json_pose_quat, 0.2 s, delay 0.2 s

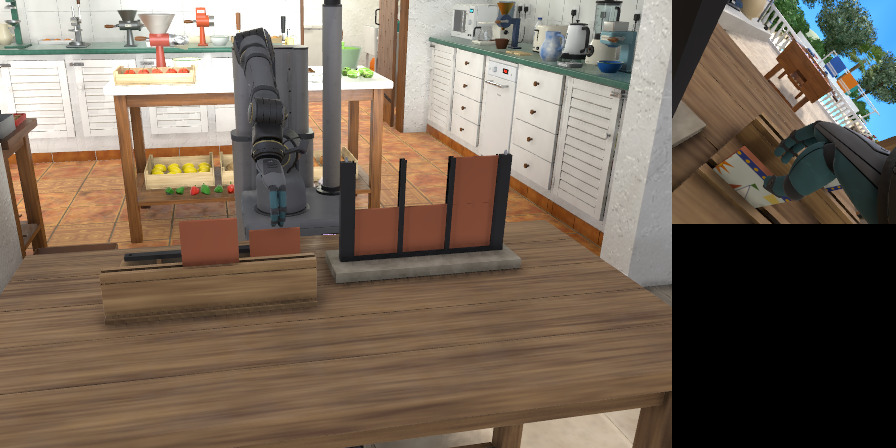R 495 -54 915, 7 -5 -100, 100 -2 7, 26, tips 13 20 104, 20 59 106, 6 59 105. Base. Camera 1632 -156 1339, -92 18 -36, 19 98 1
{"arm": {"position": [0.495, -0.054, 0.915], "rotation": [0.040, 0.713, 0.700, 0.009], "gripper": 0.026, "thumb": [0.013, 0.020, 0.104], "index": [0.020, 0.059, 0.106], "middle": [0.006, 0.059, 0.105]}, "base": [0.000, 0.000, 0.000]}

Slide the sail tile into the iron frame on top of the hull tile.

{"arm": {"position": [0.495, -0.057, 0.874], "rotation": [0.020, 0.706, 0.707, 0.018], "gripper": 0.027, "thumb": [0.013, 0.020, 0.105]}}
